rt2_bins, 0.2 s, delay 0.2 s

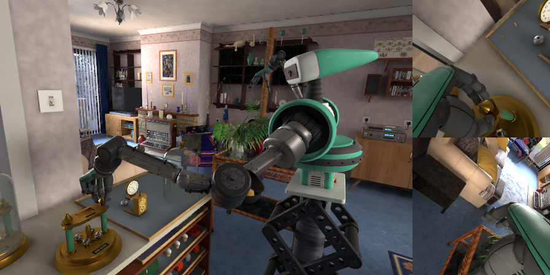R 379 -426 1323, -1 -1 -100, 100 -1 -1, 96, tips 15 -12 123, 21 106 124, 4 106 125, -13 107 122, -28 104 102. L 551 548 962, -1 1 -100, -99 12 1, 22, tips 16 -28 124, 24 -65 125, 6 -66 125, -10 -40 62, -22 -39 56. Base. Camera -65 957 1332, 49 -84 -22, -86 -51 4

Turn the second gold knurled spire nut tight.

0 128 128 128 128 128 128 0 128 128 128 128 128 128 128 128 128 128 128 128 128 128 128 128 128 128 128 129 213 190 128 128 128 128 127 128 128 127 128 128 128 129 128 128 129 128 128 128
